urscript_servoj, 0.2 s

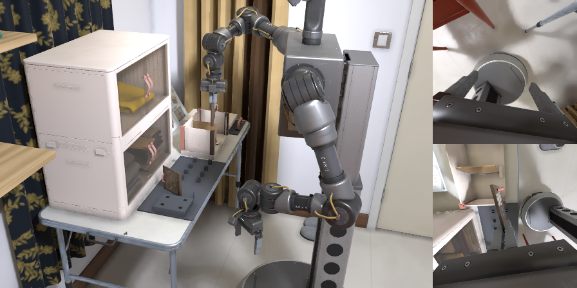R joints 105 53 -117 120 -73 0 63, 438 -356 284, 1 0 -100, -100 -4 -1, 3. L joints -29 9 -17 118 2 -88 58, 209 210 -9, 0 -1 -100, 65 -76 1, 110. Torso joints 800. Base. Camera 122 1481 1006, 14 -89 -44, -99 -17 2
servoj([1.8376, 0.9233, -2.0371, 2.1026, -1.2682, 0.0082, 1.0997]) # right
rq_move(248) # right
servoj([-0.5002, 0.1570, -0.2952, 2.0550, 0.0386, -1.5276, 1.0060]) # left
rq_move(0) # left
set_torso([0.800])
set_base([0.000, 0.000, 0.0000])

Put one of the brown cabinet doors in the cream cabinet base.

servoj([1.8215, 1.0104, -2.0491, 2.0643, -1.2788, -0.0149, 1.1341]) # right
rq_move(255) # right
servoj([-0.5000, 0.1541, -0.2910, 2.0534, 0.0381, -1.5272, 1.0016]) # left
set_base([0.000, 0.000, 0.0001])
